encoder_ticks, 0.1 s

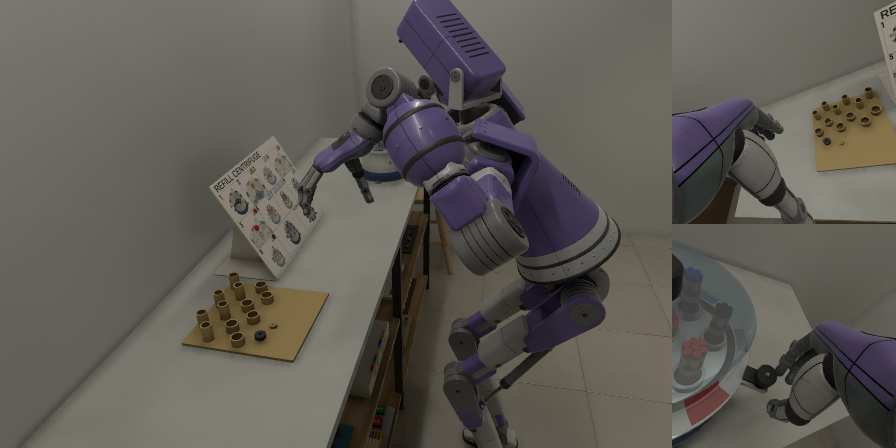R joints -9 76 57 72 69 -65 9, 377 -722 138, 0 1 -100, 78 -63 0, 28, tips 16 26 124, 24 71 125, 6 68 125, -10 40 66. L joints 140 97 -58 129 90 -108 49, 329 399 341, 0 0 -100, -92 -39 0, 96, tips 15 12 123, 21 -106 124, 4 -106 125, -13 -107 122. Torso joints 370. Base. Camera 62 1223 731, 28 -85 -45, -96 -28 -7
1949,2914,2693,2863,2834,1303,2151,28,16,26,124,24,71,125,6,68,125,-10,40,66,3635,3153,1389,3516,3073,814,2609,96,15,12,123,21,-106,124,4,-106,125,-13,-107,122,370,0,0,2048

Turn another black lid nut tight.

1952,2994,2603,2807,2892,1361,2182,27,16,26,124,23,68,125,6,67,124,-10,40,66,3636,3154,1389,3516,3073,814,2608,96,15,12,123,21,-106,124,4,-106,125,-13,-107,122,370,0,0,2048
